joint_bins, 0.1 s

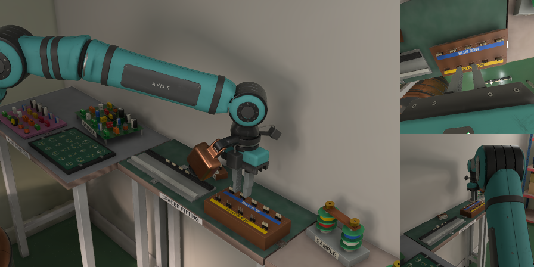R joints 1 35 69 -1 77 131, 983 -25 99, -1 -2 -100, 74 -67 0, 22. Base. Camera 959 -1019 764, -7 88 -46, 100 8 1

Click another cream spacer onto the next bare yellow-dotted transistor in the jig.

124 123 136 128 125 132 51 128 128 128
